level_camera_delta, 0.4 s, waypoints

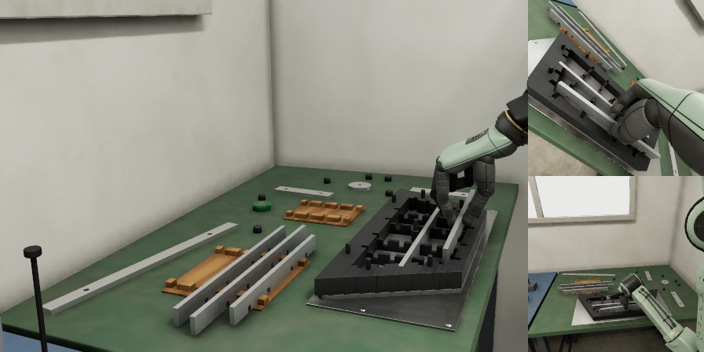R 332 346 1019, -1 99 11, -91 -5 41, 3, tips 20 44 148, 31 66 150, 8 66 149, -14 52 67. Base. Camera 417, -1 25 97, 100 4 0

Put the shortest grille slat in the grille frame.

R493501487499501500497t502515495i497491496m500493496r500500500 B500500500
